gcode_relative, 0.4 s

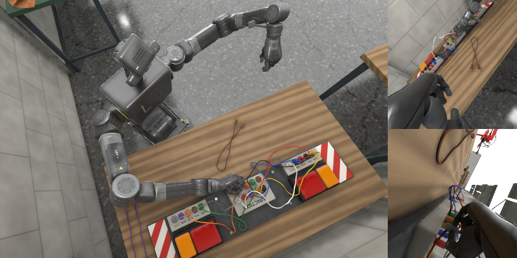R 714 -42 896, 94 10 -31, -12 99 -4, 0, tips 19 40 105, 18 61 107, 6 45 63, -11 43 56, -22 42 51. L 419 473 1042, 0 0 -100, -70 71 0, 15, tips 17 -25 106, 17 -68 108, 6 -43 75, -10 -40 66, -21 -39 60. Base. Camera 552 -159 1781, -23 21 -95, 76 65 -4

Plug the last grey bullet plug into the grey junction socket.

T1 G91 G1 X-0.8 Y0.1 Z-1.4 A0.9 B-0.1 C0.5 S0.0
